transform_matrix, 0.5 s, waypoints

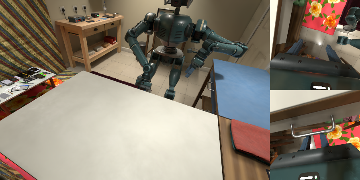R 629 -53 664, 56 -1 -83, -1 -100 0, 30. L 443 211 842, 18 -31 -94, -98 -5 -17, 80. Base. Camera 1294 137 1275, -74 -26 -62, -38 92 7
right matrix: 0.831 -0.013 0.556 0.629 -0.010 -1.000 -0.008 -0.053 0.556 0.001 -0.831 0.664; gripper: 0.030
left matrix: -0.003 -0.984 0.176 0.443 -0.950 -0.052 -0.308 0.211 0.312 -0.168 -0.935 0.842; gripper: 0.080
base: 0.000 0.000 0.000

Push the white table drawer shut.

right matrix: 0.821 0.003 0.571 0.637 0.002 -1.000 0.002 -0.052 0.571 0.000 -0.821 0.669
